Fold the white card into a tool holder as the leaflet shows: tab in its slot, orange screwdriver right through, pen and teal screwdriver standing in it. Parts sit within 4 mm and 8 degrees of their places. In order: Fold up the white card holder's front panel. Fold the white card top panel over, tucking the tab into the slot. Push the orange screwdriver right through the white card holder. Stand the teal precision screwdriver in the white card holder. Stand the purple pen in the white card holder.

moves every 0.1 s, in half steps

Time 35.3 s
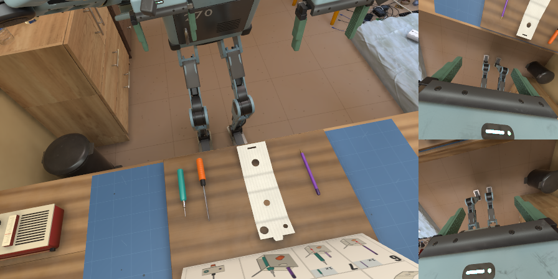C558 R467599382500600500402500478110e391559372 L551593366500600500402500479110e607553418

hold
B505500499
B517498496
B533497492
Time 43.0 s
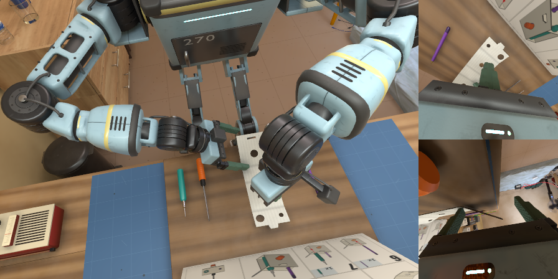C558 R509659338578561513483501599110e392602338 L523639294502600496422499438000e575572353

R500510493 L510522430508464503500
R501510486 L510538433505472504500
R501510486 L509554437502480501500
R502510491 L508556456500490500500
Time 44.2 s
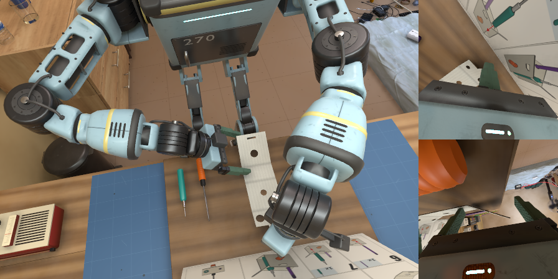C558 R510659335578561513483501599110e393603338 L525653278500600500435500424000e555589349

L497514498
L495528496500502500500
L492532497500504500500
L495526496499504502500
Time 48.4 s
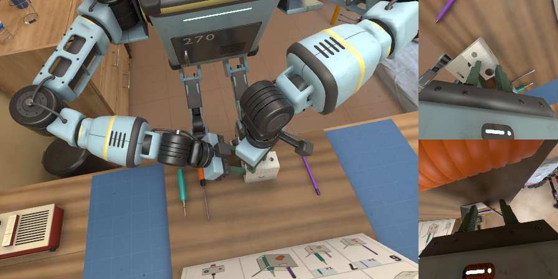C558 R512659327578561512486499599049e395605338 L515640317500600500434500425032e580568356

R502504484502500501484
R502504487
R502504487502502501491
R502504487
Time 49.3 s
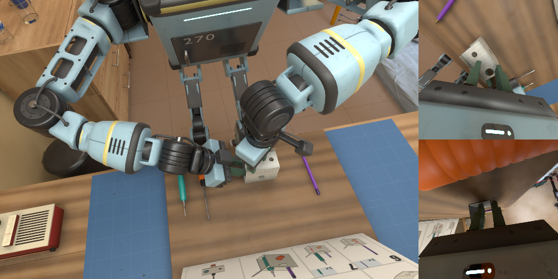C558 R512659322578561512486498599018e397606337 L515640317500600500434500425032e580568356

hold
R499504494
hold
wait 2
R499500502500500500509
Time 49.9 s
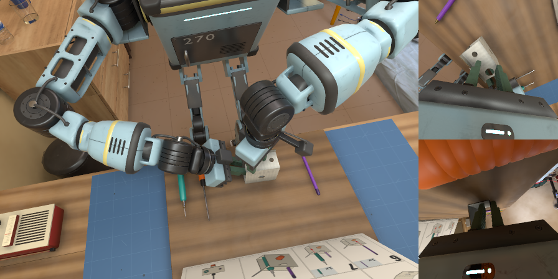C558 R512659323578562512486498599014e397606337 L515640317500600499434499425033e580568356

R495496506
R481490506495494504500e487480500
R468486499488486509500 Le496498499
R464482495484478511500
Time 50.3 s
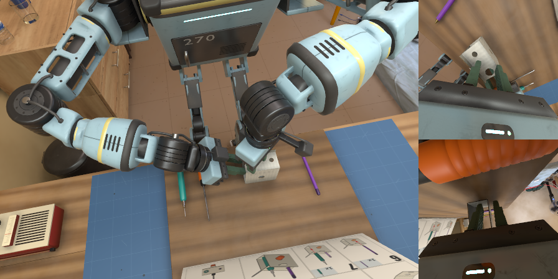C558 R510657323576564513483501599023e394603337 L515640317500600500434500425032e580568356

R465478497483476513500
R470480497480474513500
R472480497479472515500
R471482499479472515500
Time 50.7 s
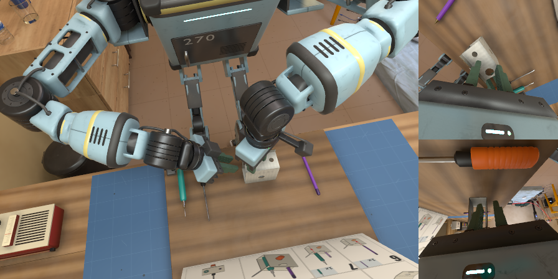C558 R502652323565574517462513591023e393597338 L515640317500600500434500425032e580567356

R472482501479474515503
R474488505482474514500
R478492506482474514506
R481496506479474515500
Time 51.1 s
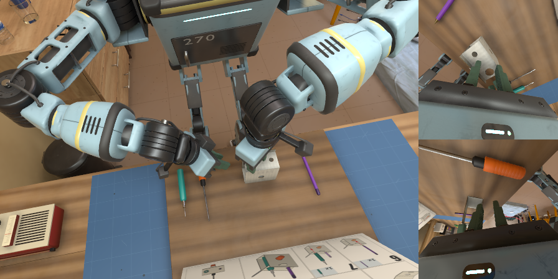C558 R496650323554583518443520580023e393593337 L515640317499600500433499426032e580568356

R481496509478472516509
R480498510478472516500
R480500510476474515500e507470498 L500506500
R478500509478474516500
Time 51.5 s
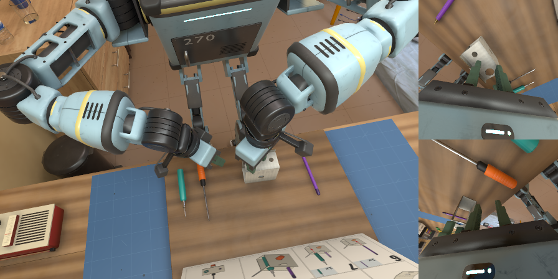C558 R491649325541590514426524563032e394588337 L515640317499600500433499426032e580567356

R478500509479472515505
R480504507479472515500
R481502506479474515503
R481502506482474514500
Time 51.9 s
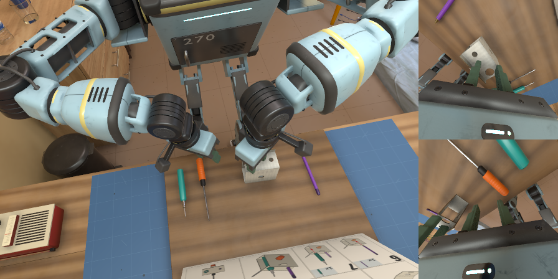C558 R487649327528596506412523542040e395583336 L515640317500600500433500425032e580567356

R481504506482474514500
R481506506479474515500
R485506504479474515500
R488504503480474513500e515482496
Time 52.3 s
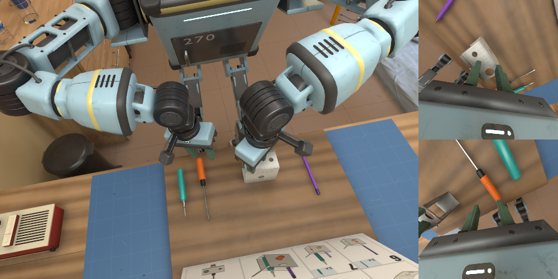C558 R483650328517598496404518521040e397580336 L515640317500600500434500425032e580567356

R488506503480474513500e512482497
R487506500480474513500e514480498
R487506500482474514500e512484497
R489506502482474514500
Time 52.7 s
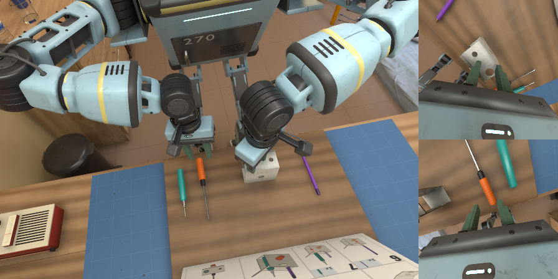C558 R480651329509598485400509499040e400577335 L515640317500600500434500425032e580567356

R490506500480476513500
R492506501486482509500
R494502501491488506500
hold
